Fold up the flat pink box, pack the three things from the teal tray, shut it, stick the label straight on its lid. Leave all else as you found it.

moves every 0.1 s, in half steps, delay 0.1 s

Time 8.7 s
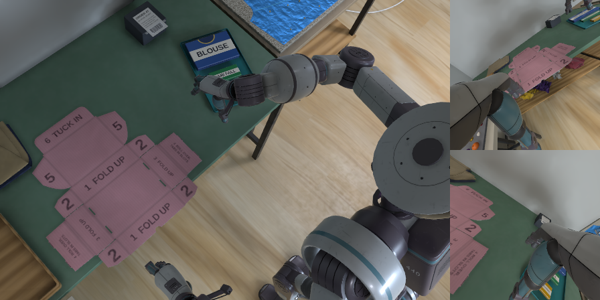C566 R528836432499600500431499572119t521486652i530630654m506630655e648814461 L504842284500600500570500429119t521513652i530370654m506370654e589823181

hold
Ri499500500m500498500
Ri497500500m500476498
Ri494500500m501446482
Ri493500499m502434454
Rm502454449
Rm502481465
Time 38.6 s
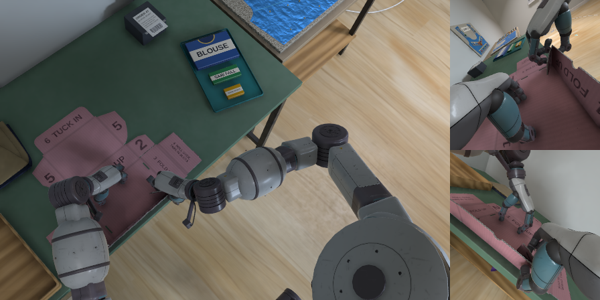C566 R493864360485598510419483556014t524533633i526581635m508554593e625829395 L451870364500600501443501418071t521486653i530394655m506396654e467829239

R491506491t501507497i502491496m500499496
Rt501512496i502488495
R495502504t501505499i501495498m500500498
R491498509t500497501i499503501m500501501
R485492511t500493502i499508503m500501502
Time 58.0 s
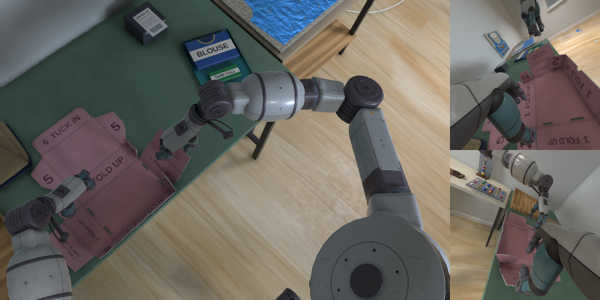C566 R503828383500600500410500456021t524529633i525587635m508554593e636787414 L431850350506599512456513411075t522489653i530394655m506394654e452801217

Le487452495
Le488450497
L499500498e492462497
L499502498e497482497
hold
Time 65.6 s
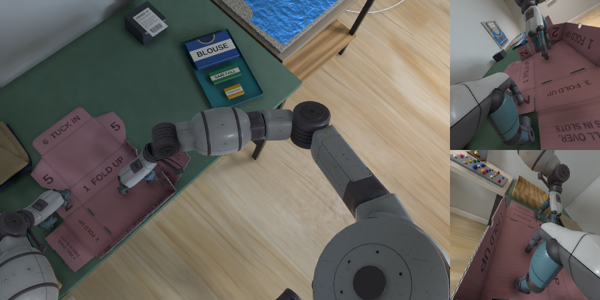C566 R471869368499600500412499453043t521513653i521600654m508554593e603807402 L410875346504599510456511411021t524471633i526413635m508446593e451799228

Ri500504501 L510502526
Ri500504501 L510502526
Rt500503500 L507502519
Ri501505501 L505502515t499498498
Rt500505500i501506501 L503502512t500496498
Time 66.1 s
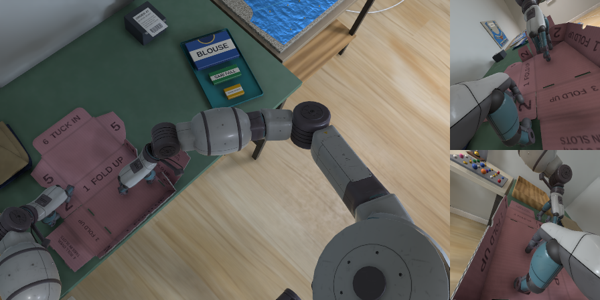C566 R470869368499600500412499453044t521512653i521599654m508554593e603807402 L412874349504599510457511411024t524474635i526413635m508446593e451800230

Ri501507501 L503500512t500496497
L502494510504500498500t501495497
Rt499505500i500507500 L502488510509500496500t501494496
Rt499505500i500508500 L502484510514500491500t501493496e500502487
L503480512516500491500
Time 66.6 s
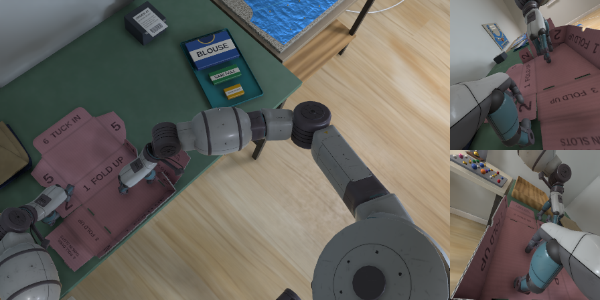C566 R471869368499600500411499454043t522513653i522600655m508554593e603807402 L413873349505599513456514411024t523474634i526413635m508446593e451800228

R500540500501498497500t499506500 L506476513517500490500t502493497
L509476516517500490500
Ri500508500 L507478515517498490500t502495498
R500540500 L504482514516498491500t502495499
Rt498505500 L487504495498500501500t502496500
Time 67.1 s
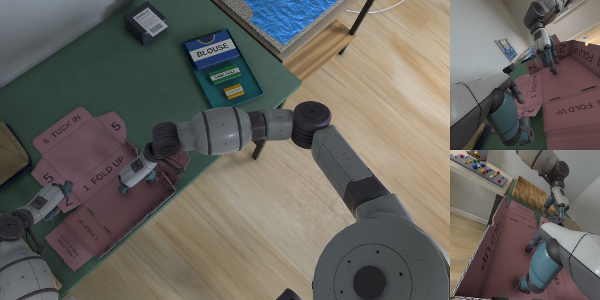C566 R471869368499600500412499453043t522514653i521601654m508554593e603807402 L414864351513595528458531415019t524469631i526413635m508446593e452802224

L468528478480500509500t501498501
Rt498505501i501507501 L469548481478500510500t501500502e494482516
L486562493484500508500t500503502
L507544515491500504500t499504501
Rt499504500 L519516527t499504501
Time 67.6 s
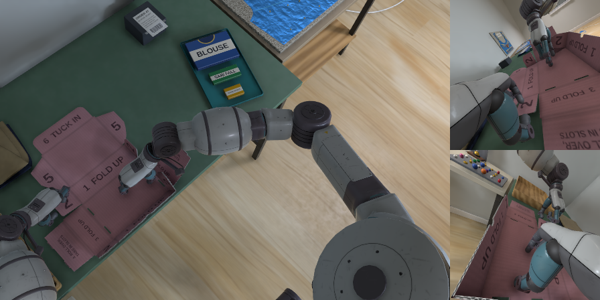C566 R471869369499600500411499453042t522515653i521602655m508554593e603807402 L411872347508598518457520412017t525467632i525413635m508446593e451801227

Rt499504500 L515482524498500501500
Rt499503500 L508462516
Rt500503500i500508500 L511450519e491470495
L518450525e491470500
L526454537e494476507
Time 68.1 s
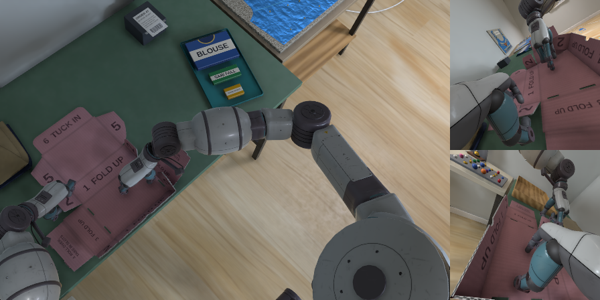C566 R471868369499600500412499453042t522515654i522601655m508554593e603807402 L415866352507598516457518412021t524471633i525413635m508446593e451798227

Rt500503500 L535466543499500498500e495484513
Rt501503500 L540482548e498490521
Ri500508499 L539498550e501498526
Rt501502500 L535518552e505508531
Rt501502500 L533542547e509518533
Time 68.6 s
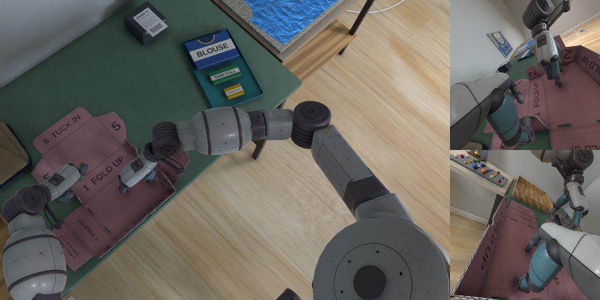C566 R471869369499600500412499453043t523515653i522602655m508554593e603807402 L426856363507598516457518412021t524471633i525413635m508446593e450793231

L528554542t499499499
L527560538
Rt502502501i500508501 L520562528
L511560519
L502538510
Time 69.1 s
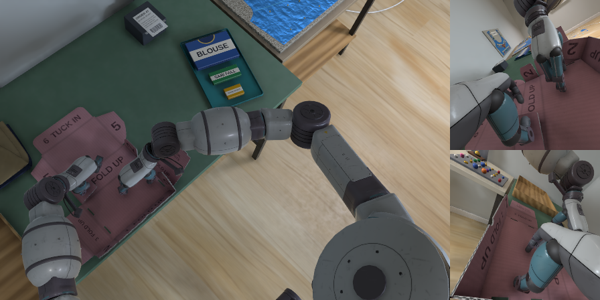C566 R471869369500600500412500453043t523515653i522602654m508554593e603807402 L435869374508598516457518412020t523470633i525413635m508446593e453800240

L498518505t500501501
Lt501501502
Rt502501500
Ri499508500 Lt501502502
Lt501502502
hold
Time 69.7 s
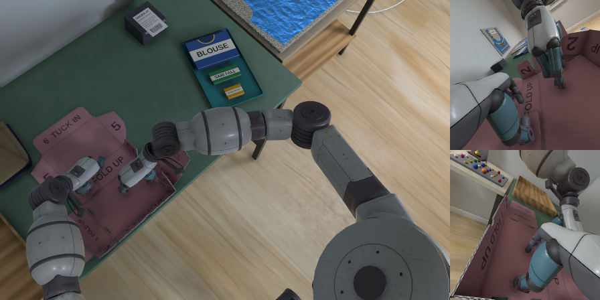C566 R471869369499600500412499453043t523515653i521602655m508554593e603807402 L435872374507599516457517412020t524470632i525413635m508446593e454802242

L497516503t501502502
L496512502t501502503
L491490491496504500500e491480495
Rt502500500 L485468478489508505500t501500501i500501500
L474458468484516509500t500495499i500505500
L466468460481524511500t500494499
L462486460482524513500i501505500
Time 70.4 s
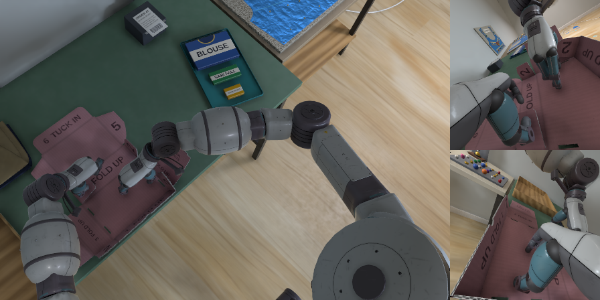C566 R471869369499600500412499453043t523514653i521601655m508554593e603807402 L433866370503600509450509414019t524470634i525415635m508446593e451795241

L465498463486524513500i501504500
L466504460489524514500e494476501
L468504464491520513500t500498499i500502500
Ri500509501 L477504480493512510500t500497499
Lt500500499i500501500m500500499
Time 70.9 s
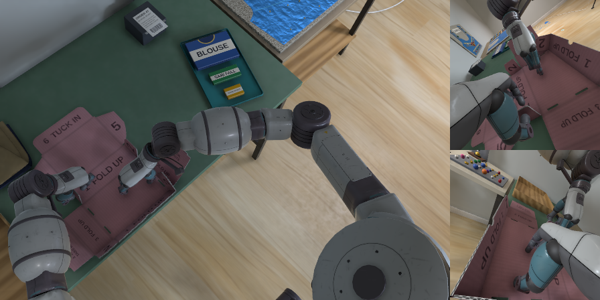C566 R471869369499600500412499453043t523514653i521601654m508554593e603807402 L424863358491600498433492426011t524465633i527421635m508446593e450789242

Lt500498499i500505499m500500497
Rt502501501i500510500 L497506503499500498500t500499500i500502500m500499500
Lt499497501i500504501m500500501
Ri500510499 Lt500497501i501504501
Lt500496500i501505500
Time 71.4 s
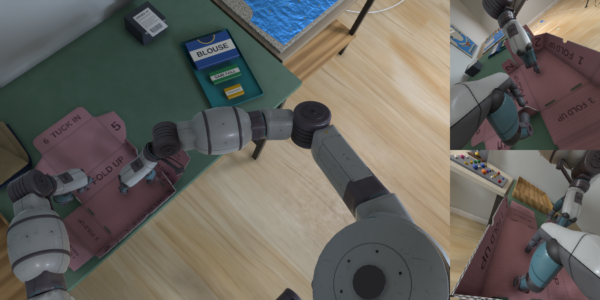C566 R471868369499600500412499453043t523514653i522601655m508554593e603807402 L424863357489599497431490428007t524462633i526424635m508446592e450788242

Lt500496500i500505500
Lt500496500i500505500
Lt500496500i500505500
Rt501500500i499510499 Lt500496500i501505500
Ri499510500 Lt500499499i500502499
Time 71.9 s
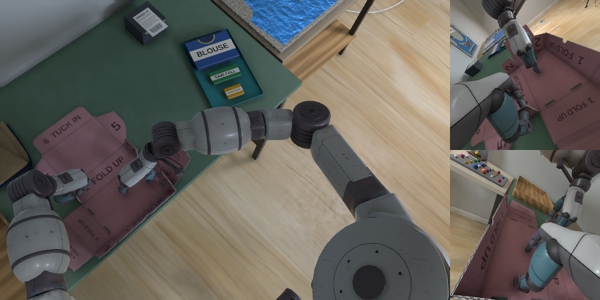C566 R471869369499600500412500453043t523515654i522602655m508554593e603807402 L423863357489599497431490428000t524457633i527432636m508446593e450788242

Rt502499500 Lt501494496i501505496m500500497
Lt502488493i502511492m500501496
Lt502484492i503513491m500500496
Lt502485492m500500496
Lt502484492i503515491m500500496
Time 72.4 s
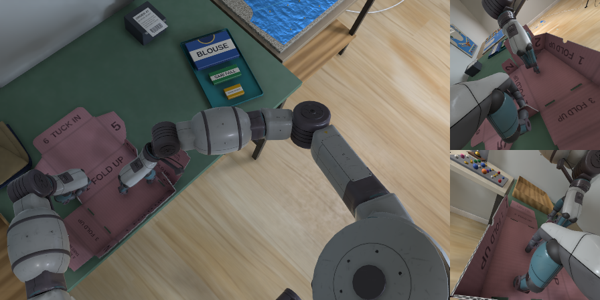C566 R471869369499600500412499453043t523514653i522602654m508554593e603807402 L424863357489599497431490428000t524454632i528434634m508446589e450788242

Li503516491m500500496
Ri499510500 Lm500500496
Li503516490m500500496
L495506498499500503500t502486493i503515491m500500496
L509504485506500517500t501488494i502513492
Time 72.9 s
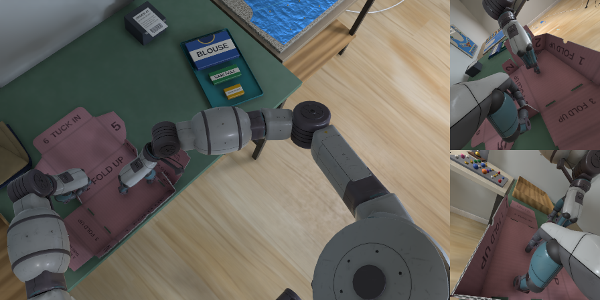C566 R471869369499600500412499453043t523515653i521602655m508554593e603807402 L424863357489599497431491428000t524453633i528434635m508446583e450788242

Rt502498501 L524500471513498534500t501491495i502511494m500499498
Rt501498501 L534506458517498543500i502510494m500499498
L538516454520496544500t501492496i502509495e492480391
Rt499502500i500498500 L538530458523496540500t502493496m500499499
Rt499511499i501486500m500500498 L538544463525496539500t502493497e504502414
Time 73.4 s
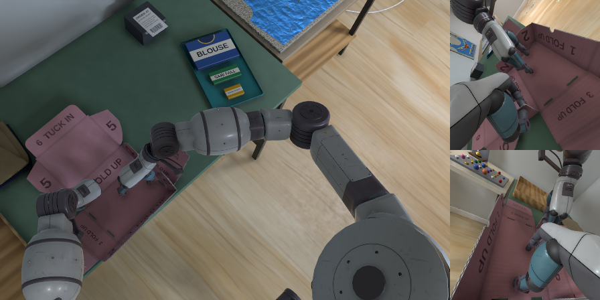C566 R470869368500600500412500452048t524514654i521609655m508554593e602807402 L429862350460591509437480425000t523453632i528434635m508445579e447784220

Rt499522497i502474498m500499496 L532556470526498532500e509520430
Rt500533495i504463496 L525558477525502526500i501508495e514538440
Rt499529496i503468497m500500496 L513566485516502517500i501507496e515542465
Rt499512498i502483498m500500496 L501570493i500503498
Rt498484503i499506502m500500503 L491550504t502490496i501504498
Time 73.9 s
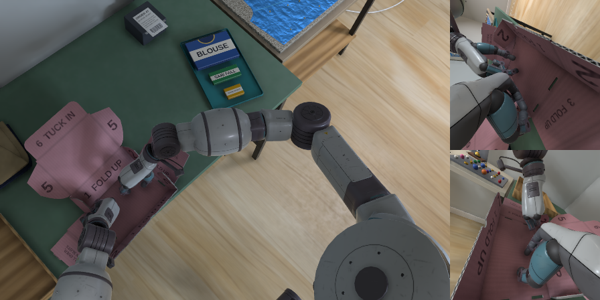C566 R470869367498600499412498453010t523539650i522587653m508554588e603808401 L437870344437574525444480419000t523454632i529439633m508444577e449789204

Rt498478503i498514502m500502505 L496526502498498501500t502491497
Rt498472503i498521502m500502505 L497526503489490510500
Rt498469502i498523501m500500503 L498526505482480517500
Rt499469502i498524501 L496526506484484514500
Rt499472501i499520500 L495528504490492507500t501494498i500501500m500499498
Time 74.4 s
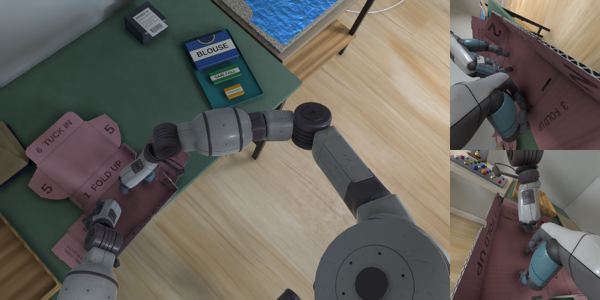C566 R471869368498600499412498453028t522526652i522595654m509555592e603807401 L437872344432571518451474417000t523454633i529439633m508444578e450793206

Rt499474500i500512499 Lt501497499i500497501m500500499
Rt499477499i500504499 Lt501498499i500496501m500501503
R503534507i500502500 Lm500502505
R503496505i500499501 Lm500501506
R503450503t500500501i501496501 Lt501498500i500495502
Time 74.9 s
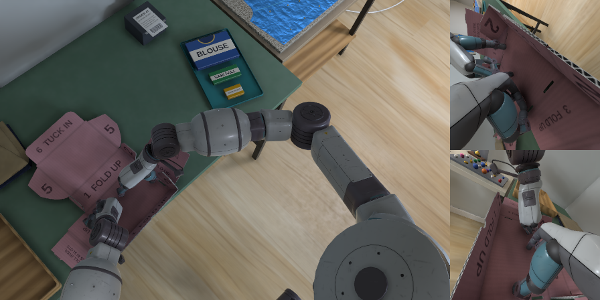C566 R471869368500600500412500453062t521501652i520613654m509554593e603807401 L437872344430570515454472416000t523455633i529440633m508445580e450793208

R500406500500502500500t501514502i501492501 Lm500500503
R507394501499504498500t501517501i501492500e506446523 L494528501
R527404505499516498500i500493500e528446527
R545414512499530498500 Lt500498500i499494503
R565426521499540498500
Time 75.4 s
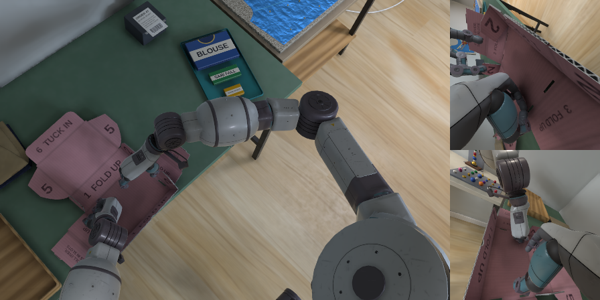C566 R475847367500600500409500458046t522512653i522603655m509554593e607797407 L436872344431570515454472416000t523455633i529440632m508445585e450793208

R575440525499548498500
R580454531496554502500
R582468535494556505500 Lt501499500i500493503
R581488542490554507500e603496508
R576504544489552510500e602502501
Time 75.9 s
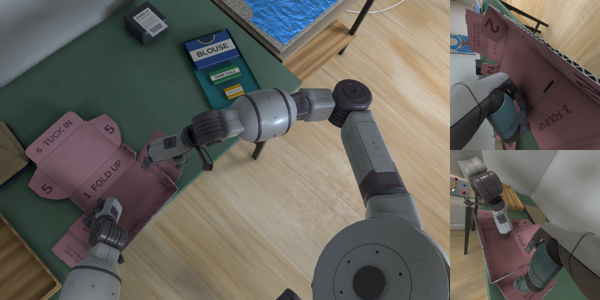C566 R496830374497600498400497503043t522514653i521602655m509554593e631790413 L437872344430570515453472416000t523455633i529440632m508445585e450793208

R574514545489552510500e600510493
R574520545487552510500e598512488
R571524544488550512500e594510485
R566534538490550511500e582514482 Lt500499499
R539560522493540510500e549530482
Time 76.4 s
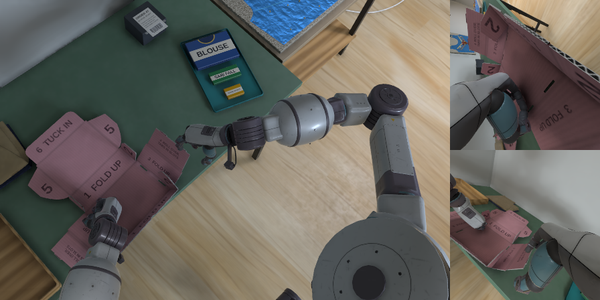C566 R517832385483598492415489551043t522514653i521602655m509554593e659792411 L436872344430570515454472416000t523456633i529440631m508445585e450793208

R507590501499528507500e511550482
R487608486504518505500e485564483 Lt500499500
R479604483506514504500e476566482
R483574488
R489530496
